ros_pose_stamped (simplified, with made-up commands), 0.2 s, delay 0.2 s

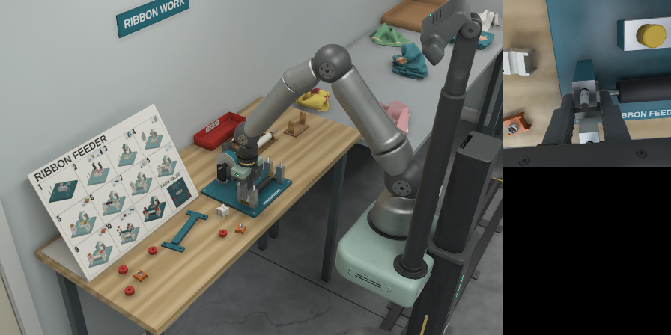R 499 108 59, 0 0 -100, 2 -100 0, 25. Base. Camera -328 1265 1174, 47 -67 -58, -81 -58 1
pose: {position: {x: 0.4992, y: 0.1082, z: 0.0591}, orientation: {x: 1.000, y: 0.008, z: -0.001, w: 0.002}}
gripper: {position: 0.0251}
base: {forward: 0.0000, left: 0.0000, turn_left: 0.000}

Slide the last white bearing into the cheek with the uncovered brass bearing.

pose: {position: {x: 0.4995, y: 0.1085, z: 0.0670}, orientation: {x: 1.000, y: 0.008, z: -0.001, w: 0.002}}
gripper: {position: 0.0361}
